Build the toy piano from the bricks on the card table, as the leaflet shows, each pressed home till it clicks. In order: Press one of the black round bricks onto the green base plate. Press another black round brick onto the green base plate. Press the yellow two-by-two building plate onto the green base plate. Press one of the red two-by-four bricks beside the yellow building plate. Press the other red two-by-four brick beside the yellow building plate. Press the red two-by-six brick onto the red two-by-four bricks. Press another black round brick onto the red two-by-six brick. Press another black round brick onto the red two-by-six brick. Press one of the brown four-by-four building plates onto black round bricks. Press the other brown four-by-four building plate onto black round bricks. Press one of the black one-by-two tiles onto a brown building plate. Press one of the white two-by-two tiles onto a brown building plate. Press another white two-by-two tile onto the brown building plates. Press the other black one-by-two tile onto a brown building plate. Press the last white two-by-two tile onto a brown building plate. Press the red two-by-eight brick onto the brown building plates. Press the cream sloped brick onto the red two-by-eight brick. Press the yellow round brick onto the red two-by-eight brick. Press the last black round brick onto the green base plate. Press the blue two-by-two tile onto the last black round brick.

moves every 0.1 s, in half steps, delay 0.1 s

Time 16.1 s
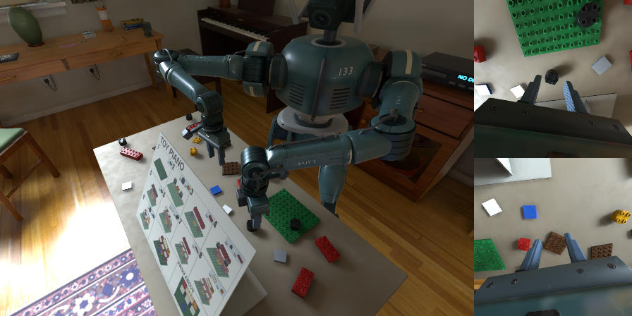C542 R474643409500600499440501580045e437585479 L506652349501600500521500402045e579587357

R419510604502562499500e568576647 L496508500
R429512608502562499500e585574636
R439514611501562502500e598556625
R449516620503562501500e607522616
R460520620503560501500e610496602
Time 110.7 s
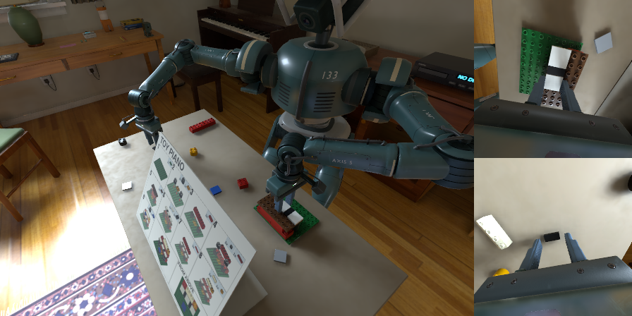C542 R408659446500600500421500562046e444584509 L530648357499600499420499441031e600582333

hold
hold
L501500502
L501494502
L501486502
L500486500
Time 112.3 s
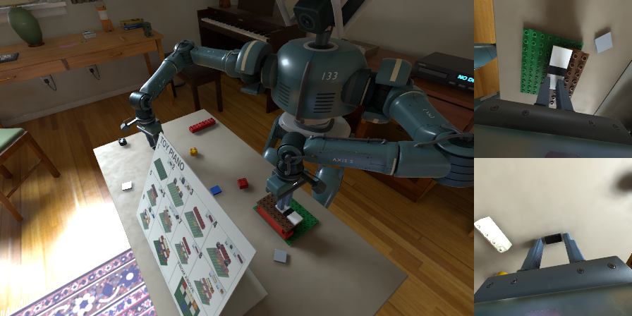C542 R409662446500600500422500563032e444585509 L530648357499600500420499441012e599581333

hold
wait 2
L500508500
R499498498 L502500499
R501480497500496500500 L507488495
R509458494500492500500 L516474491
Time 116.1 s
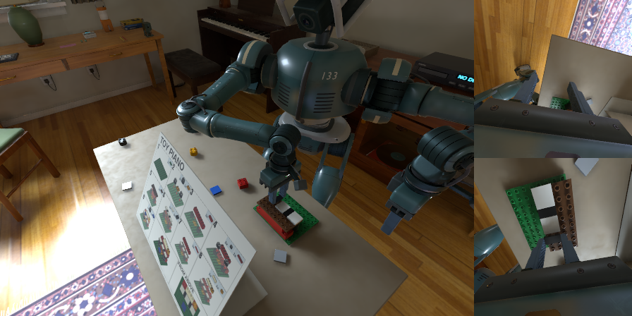C542 R526647363499600500420499440031e464598405 L586625327500600500420500441060e657579349

R498512501
R500514500
R500512500
R500514500
R500520500
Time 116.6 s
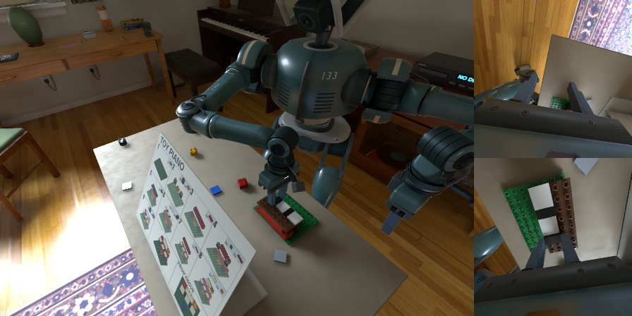C542 R525648363501600499419500441031e463599406 L586625327500600500420500441060e657579349

R500520500503500501500
hold
hold
hold
R500512500
R500504500
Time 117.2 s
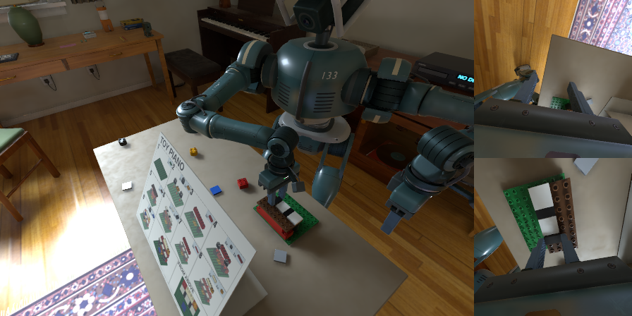C542 R525648363500600500419500441031e464599406 L586625327500600500420500441060e657579349

hold
R500502500
R502502499
hold
R504502500
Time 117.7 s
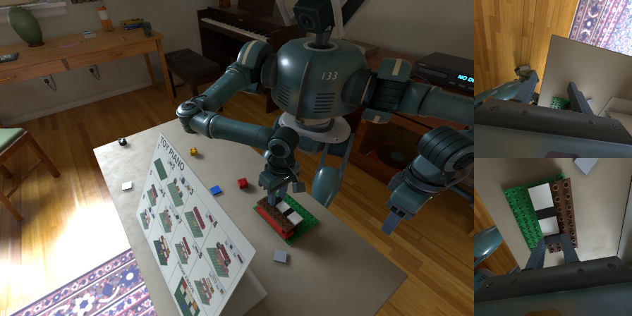C542 R525648363500600500419500441031e464599406 L586625327500600500420500440060e657579349

R504502500
hold
R502504499
R500506500
R498512501
R498516501
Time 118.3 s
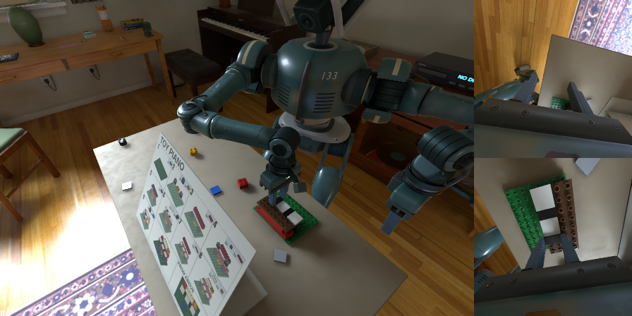C542 R526648363500600500419500441031e464599406 L586625327500600500420500441060e657579349

R498518501
R498520501
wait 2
R498512501
R498504501
R498502501
hold
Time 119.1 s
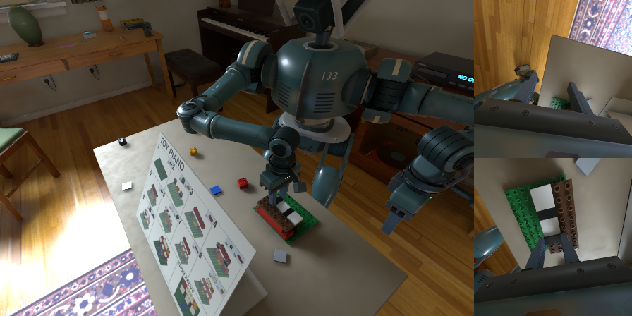C542 R526648363500600500419500441031e464599406 L586625327500600500420500440060e657579349

R497502499
R495502498
R494502496
R493502499
R497500503
R499500507
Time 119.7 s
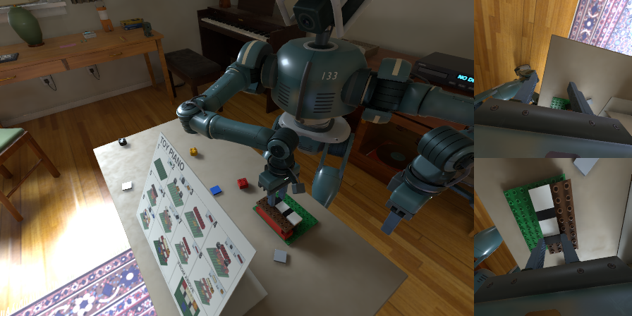C542 R525648363500600500419500441031e463599406 L586625327500600500420500440060e657579349

hold
R498502501
R499506498
R501510497
R501512497
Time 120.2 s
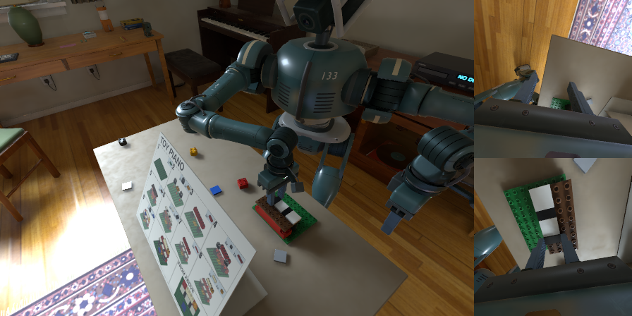C542 R525649364500600500419500441031e463599406 L586625327500600500420500441060e657579349

R502514499
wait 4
R502510499
R503508501
R502508499
hold
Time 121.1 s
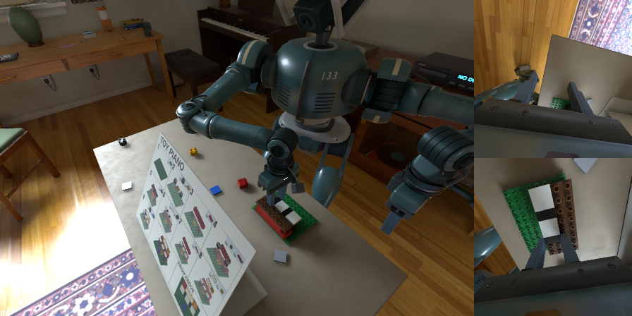C542 R525649363500600500419499441031e463599406 L586625327500600500420500441060e657579349

R499506498
hold
R498508501
R499508503
R500508504
hold
R500508506
R502508506
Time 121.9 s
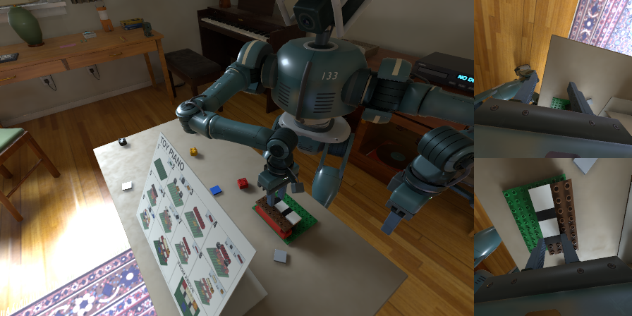C542 R525649363500600499419500441031e463599406 L586625327500600500420500440060e657579349

R503508503
hold
R504508500
R506508498
R503508497
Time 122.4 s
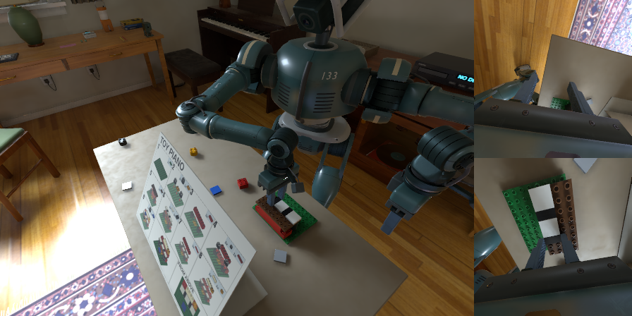C542 R525649364500600500419499441031e464599406 L586625327500600500420500441060e657579349

hold
R499506496
R496508495
R493508499
hold
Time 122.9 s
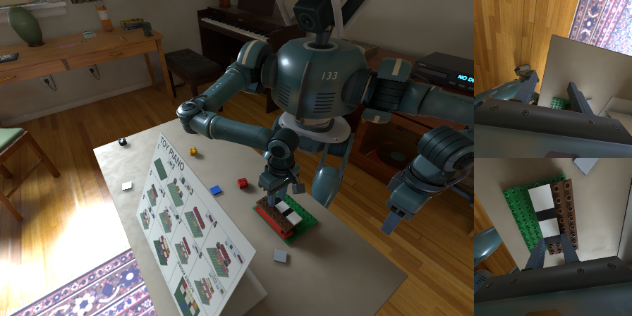C542 R525649363500600500419500441031e464599406 L586625327500600500420500441060e657579349

R493506503
R493508503
R496508506
R499508507
R499508507
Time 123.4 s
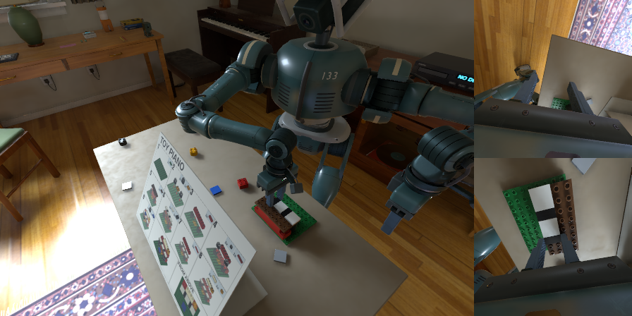C542 R524649363500600499419500441031e463599407 L586625327500600500420500441060e657579349

R500508506
R503508507
hold
R505508507
R507508506
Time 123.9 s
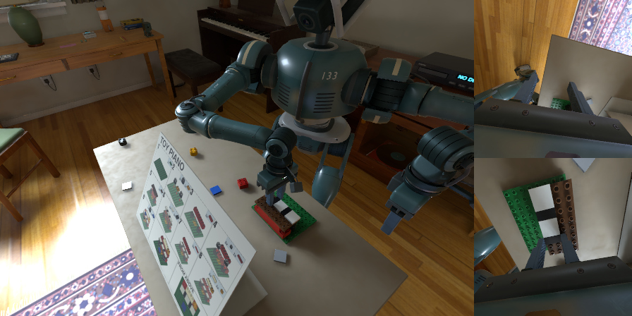C542 R524649364500600499419500441031e463599407 L586625327500600500420500441060e657579349

R508508503
R507508501
R507508501
R506508500
R506508498
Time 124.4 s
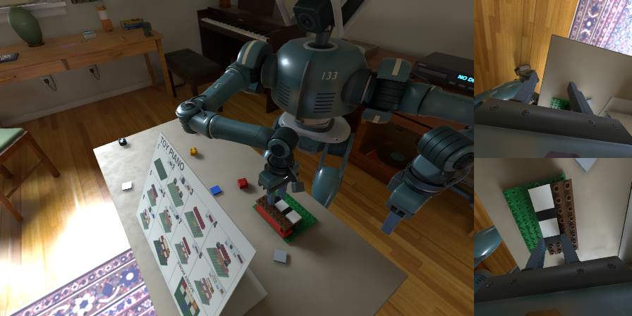C542 R525649364500600500419499441031e463599406 L586625327500600500420500441060e657579349

R505508496
R503508497
R500508496
R499506496
R498506494
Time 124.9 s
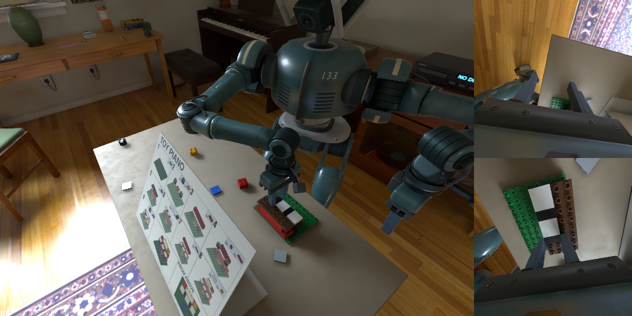C542 R526649364500600500419500441031e464599406 L586625327500600500420500441060e657579349

R498508494
R497508497
R495508498
hold
R493506499
